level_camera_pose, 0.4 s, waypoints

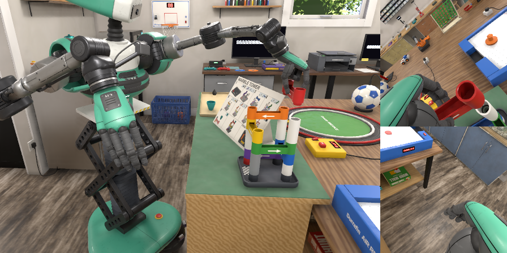R -124 267 537, 15 94 31, 36 24 -90, 96, tips 15 -12 123, 21 106 124, 4 106 125, -13 107 122, -28 104 102. L 356 238 893, 0 100 0, -100 0 3, 21, tips 15 -28 124, 24 -64 125, 6 -64 125, -10 -43 56, -22 -42 51. Base. Camera 1338, 0 38 92, 100 0 0
R469567384515594531536524410096t500500500i500500500m500500500r500500500l500500500 L589560473500600500400500503021t500500500i500500500m500500500r500500500l500500500 B500500500

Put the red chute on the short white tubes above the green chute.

R469566386515594531535524410096 L589559474500600500400500503006t503475491i498513496m499512495r500501500 B501498501
